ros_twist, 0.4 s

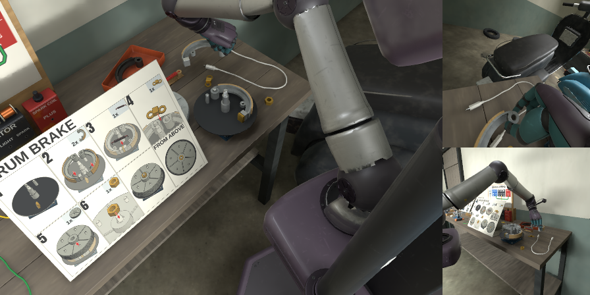R 656 -5 85, 20 -9 -97, -46 -89 -1, 9, tips 20 29 124, 15 61 125, 6 45 63, -10 41 57, -22 41 51. Base. Camera -120 406 843, 50 -26 -82, -47 -89 0

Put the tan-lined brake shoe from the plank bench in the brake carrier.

twist: {linear: {x: -0.051, y: 0.042, z: 0.038}, angular: {x: 0.01, y: -0.01, z: 0.72}}
gripper: {position: 0.000}
thumb: {thumb_x: -0.004, thumb_y: -0.002, thumb_z: 0.000}
index: {index_x: 0.000, index_y: 0.000, index_z: 0.000}
middle: {middle_x: 0.000, middle_y: 0.000, middle_z: 0.000}
ring: {ring_x: -0.001, ring_y: 0.003, ring_z: -0.003}
little: {little_x: 0.000, little_y: 0.000, little_z: 0.000}
cmd_vel: {linear: {x: 0.000, y: 0.000}, angular: {z: 0.000}}
